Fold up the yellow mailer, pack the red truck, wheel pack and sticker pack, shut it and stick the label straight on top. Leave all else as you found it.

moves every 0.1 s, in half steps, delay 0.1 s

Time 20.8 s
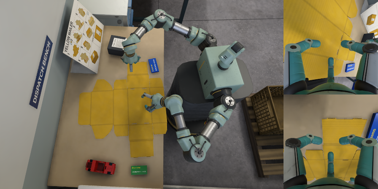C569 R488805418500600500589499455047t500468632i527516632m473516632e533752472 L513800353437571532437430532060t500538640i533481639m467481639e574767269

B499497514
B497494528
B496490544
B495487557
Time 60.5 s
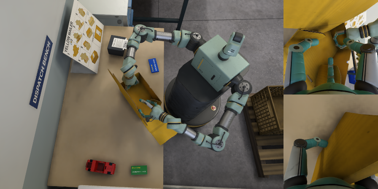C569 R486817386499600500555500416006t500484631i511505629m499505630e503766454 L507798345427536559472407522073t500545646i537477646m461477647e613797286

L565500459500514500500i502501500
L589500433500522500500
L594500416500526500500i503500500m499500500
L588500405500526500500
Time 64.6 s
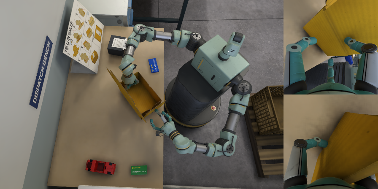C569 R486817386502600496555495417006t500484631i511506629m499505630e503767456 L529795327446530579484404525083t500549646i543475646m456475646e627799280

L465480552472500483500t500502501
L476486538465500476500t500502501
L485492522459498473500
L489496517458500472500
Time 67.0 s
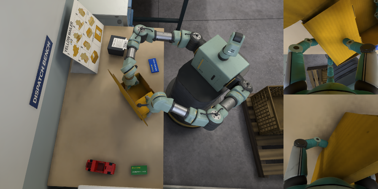C569 R486817386499600501555501417006t500484631i511506629m499505630e503765453 L521795339489598515445482581066t500541646i535477646m466478645e593747309

L499520507478500485500t500486494i481515489m519514489
L498520509481502488500t500494496i491511492m510510492
L499524507487502491500t500491492i488514480m513514481
L499526507493502493500t500488484
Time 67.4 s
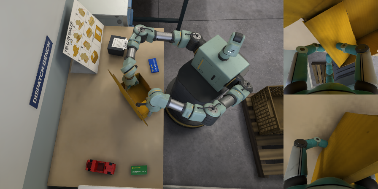C569 R486817386499600501555501417006t500484631i511506629m499505630e503765453 L521798338497600503443496582028t500524640i515485639m485485638e590744316

L500528506t500487483i491513485m509513486
L499524507i496510493m504511493
L499524507t500494494i497509497m503510496
L499524507t500490497i493511497m507512496
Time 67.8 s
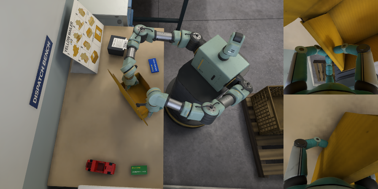C569 R485817386499600500555501417006t500484631i511505629m499505630e503766454 L522801337499600500443500582014t500516628i509489627m491489627e589745316

L500526506t500488498i492512497m508513496
L502528504t500489498i490512494m510512494
L501532501i491513492m510513492
L501534501i491513491
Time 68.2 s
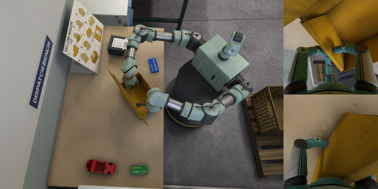C569 R485817386499600501555501417006t500484631i511506629m499505630e503765453 L522801337498600500443499582012t500516628i507488629m493488628e589746316

L503536500
hold
L503538500
hold
L504538498
L504540498
hold
L504544498
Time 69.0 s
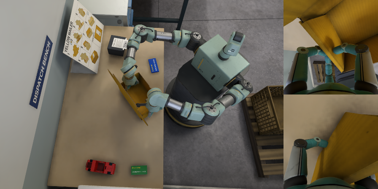C569 R485817386499600501555501417006t500484631i511506629m499505630e503766453 L522802337498600500443499582013t500516627i507488628m494488628e589746315

L503546500
L503548500
L504550498
L506554497
L505560494
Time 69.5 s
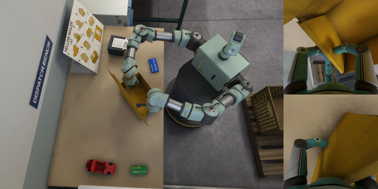C569 R486817386499600501555501417006t500484631i511506629m499505630e503766453 L522803337498600500443499582014t500517626i507488628m494488628e589747315

L507564493
L508564491
hold
L505554491
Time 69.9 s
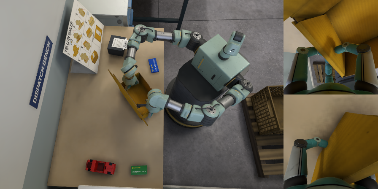C569 R486817386499600501555501417006t500484631i511506629m499505630e503766453 L522805337497600500443498582016t500520627i507488628m494488628e589748314

hold
hold
hold
Lt500483494
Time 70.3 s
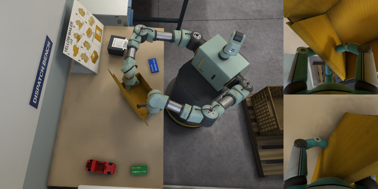C569 R486817386499600501555501417006t500484631i511506629m499505630e503766453 L522807337498600501443498582017t500522630i507488629m494488628e589750313

hold
hold
L504530496494502492500
L504528496490500490500
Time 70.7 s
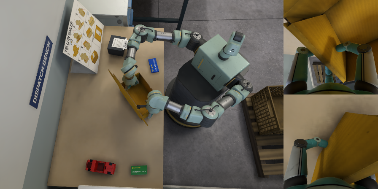C569 R486817386499600501555501417006t500484631i511506629m499505630e503766453 L522808337498600501444498582017t500523631i507488629m494488628e589750313

L503524497487500488500
L501524499484500488500
L501522499485502486500
L500520500484502488500
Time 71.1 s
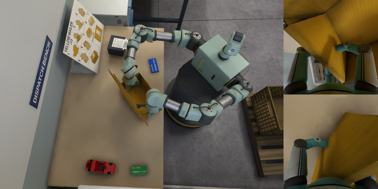C569 R486817386499600501555501417006t500484631i511506629m499505630e503765453 L522808337502600496443504582018t500523632i507488629m494488629e587749316

L501520499488500489500
hold
hold
hold
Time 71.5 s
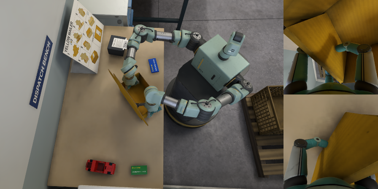C569 R486817386499600501555501417006t500484631i511506629m499505630e503765453 L522809337506599490444511582018t500522631i507487629m494487629e585748321

hold
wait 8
L503520497504502501500
L503520497513502507500
L504520496520502511500
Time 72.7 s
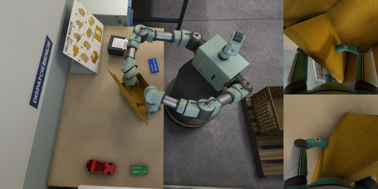C569 R486817386499600501555501417006t500484631i511506629m499505630e503765453 L522808337505599490444511582018t500522631i507487630m494487629e585748321

L504520496522500512500
L504520496523500513500
L504520496522500512500
L503520497517502508500
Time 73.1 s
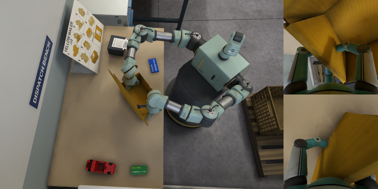C569 R486817386499600501555501417006t500484631i511506629m499505630e503765453 L522809337497600501443497582017t500522633i507488629m494488628e590750312

Lt500481489
hold
hold
hold
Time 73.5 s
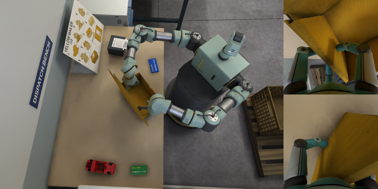C569 R486817386499600501555501417006t500484631i511506629m499505630e503766453 L522809337493599509444489582016t500523634i507489628m494489628e592753308

hold
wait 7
L501532499494500495500t500483490i494510494m506511494
L501544499490500490500t500484492i496509496m504510496
L503558497485500486500t500486493i497509497m503509497
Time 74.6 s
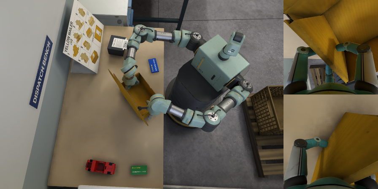C569 R486817386499600501555501417006t500484631i511506629m499505630e503766453 L522809337493599508444490582016t500523633i507489628m494489628e592752308

L503568497485502486500t500487494i498508498m502509498
L504570496488502489500t500487495m501509499
L504564496i499508498m501509499
L505560494495500493500t500485495i499508499m500509499
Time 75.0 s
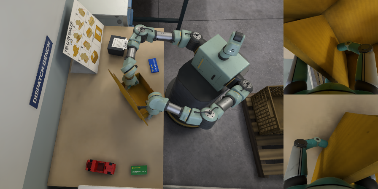C569 R486817386499600501555501417006t500484631i511506629m499505630e503766453 L522814337497600501444497583019t500526633i507488628m494488628e589753311

L504552496i500508499m500508499
L504538496t500488496
L504534496
hold
hold
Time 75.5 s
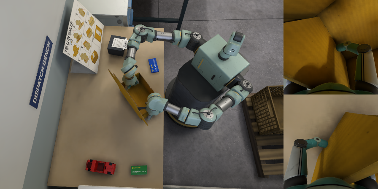C569 R486817386499600501555501417006t500484631i511506629m499505630e503766453 L522817337498600501444498582017t500523633i507489629m494489628e589755311

L504538496
L504542496
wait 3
L503528497t500485494i496509496m504509496
L503516497t500481491i491512491m508512492
L501502499m509512492
L501490499t500481490
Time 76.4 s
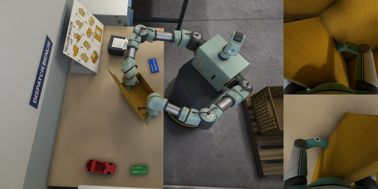C569 R486817386499600501555501417006t500484631i511506629m499505630e503766453 L522817337498600501443499582015t500522633i507489629m494489629e588755311

L500488500504502501500i491512490m509512491
L501490501513502507500t500486492i488512489m511512489
L500492503519502512500t500490495i487511488m512511488
L500494503523500513500i486511488m513511488
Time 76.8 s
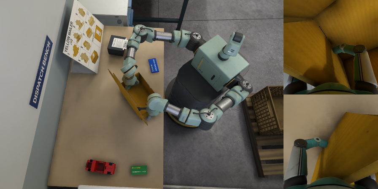C569 R486817386499600500555501417006t500484631i511506629m499505630e503766453 L523816336497600503444496583007t500513630i507492629m494492629e589754311

L500496503523500513500t500489494m514511488
L500496503523500513500t500488493i486510488
hold
L500496503510500507500t500486490i487512488m513513488
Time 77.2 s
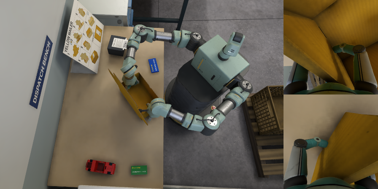C569 R486817386499600500555501417006t500484631i511506629m499505630e503766454 L522816336490598514444483581007t500513633i507491630m495491630e593758304

hold
hold
hold
R500498500500500500500 L500498500500500500500
hold
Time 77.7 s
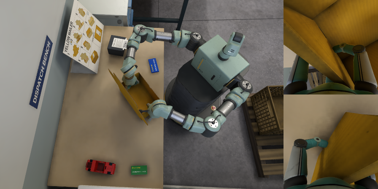C569 R486817386499600500555501417006t500484631i511506629m499505630e503766454 L522816336488598516444480581007t500514633i507491631m495492630e595759302

hold
hold
hold
hold
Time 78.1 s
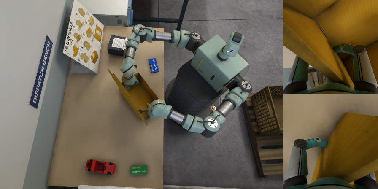C569 R485817386499600500555500417006t500484631i511506630m499505630e503765454 L522816336489598516444481581007t500514633i507492631m495492630e595759302

hold
R503496500 L503498500500500500500
Ri489494490m511488487
Rm510488487 Li488511487m512512487
Lt500485489i488512487m511512487
Rt500508495i494496494m506492492 Lt500487490i489510489m510510489
Rt500502499i500499499m500498498 Lt500500502i503502504m496502504
Rt500499500i503501500m497500500 Lt500527513i530487516m469486516
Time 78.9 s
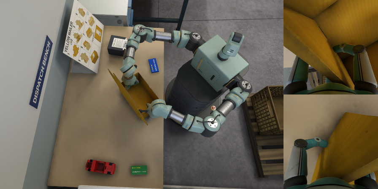C569 R485817386499600500555500417006t500484631i511506630m499505630e503765454 L522816336489598515444481581007t500514633i507492631m495492630e595759302

Rt500497500i505501500m496501500 Lt500546513i542480515m457479517
Rt500496499i505502500m495502500 Lt500541510i546477510m455478511
Rt500495500i506503501m492503501 Lt500526501i528485502
Rt500492501i508505502m481508501 Lt500509499i518490499m478488499
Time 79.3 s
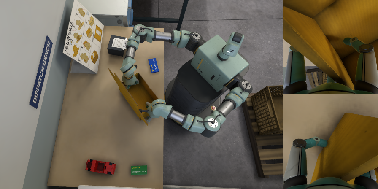C569 R485817386499600500555501417012t500481631i515507629m496507630e503765454 L522815336489598516444481581081t500553647i542476647m462478647e595758302

Rt500495501m481507501 Li509494499m484490498
Ri504503502m488504502 Li506496499m487491498
Lt500501500i503498499
Ri500501501m500499501 Li500498500m496495499
